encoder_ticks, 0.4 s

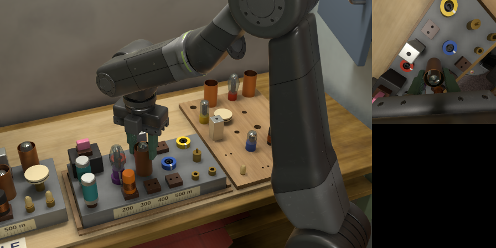R joints -29 27 93 0 60 82, 475 157 917, 0 0 -100, -80 -60 0, 38. Torso joints 375. Base. Camera -268 468 1575, 70 -40 -59, -49 -87 1
1716,2353,3102,2047,2736,2981,38,375,0,0,2048

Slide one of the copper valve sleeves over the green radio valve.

1715,2365,3111,2047,2716,2982,29,375,0,0,2048
